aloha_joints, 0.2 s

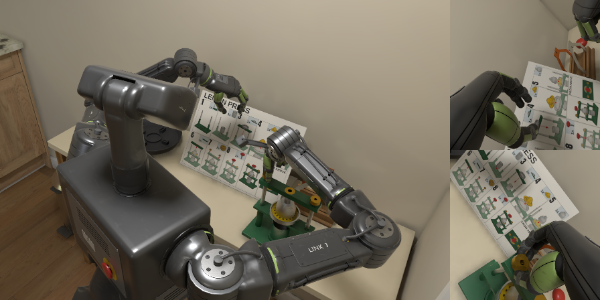R joints 90 27 -83 108 67 -69 45, 470 17 242, 0 0 -100, 77 64 -1, 21, tips 14 29 124, 24 65 125, 6 64 124, -10 40 57, -21 41 51. L joints 65 58 -39 112 73 -72 1, 522 238 333, 31 2 -95, -73 64 -23, 34, tips 14 -22 124, 24 -71 125, 6 -71 125, -10 -40 66, -21 -39 60. Torso joints 466. Base. Camera -222 -473 977, 56 55 -62, 73 -68 7
[1.143, 1.020, -0.682, 1.953, 1.276, -1.263, 0.016, 0.36, 0.014, -0.022, 0.124, 0.024, -0.071, 0.125, 0.006, -0.071, 0.125, -0.010, -0.040, 0.066, -0.021, -0.039, 0.060, 1.563, 0.468, -1.447, 1.884, 1.162, -1.211, 0.778, 0.22, 0.014, 0.029, 0.124, 0.024, 0.065, 0.125, 0.006, 0.064, 0.124, -0.010, 0.040, 0.057, -0.021, 0.041, 0.051, 0.466, 0.000, 0.000, 0.000]

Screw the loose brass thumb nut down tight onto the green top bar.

[1.142, 1.021, -0.681, 1.953, 1.277, -1.262, 0.015, 0.36, 0.015, -0.021, 0.124, 0.024, -0.072, 0.125, 0.006, -0.071, 0.125, -0.010, -0.040, 0.066, -0.021, -0.039, 0.059, 1.595, 0.350, -1.480, 1.906, 0.996, -1.502, 1.319, 0.06, 0.019, 0.046, 0.119, 0.022, 0.056, 0.122, 0.006, 0.059, 0.122, -0.010, 0.042, 0.056, -0.021, 0.041, 0.051, 0.466, 0.000, 0.000, 0.000]
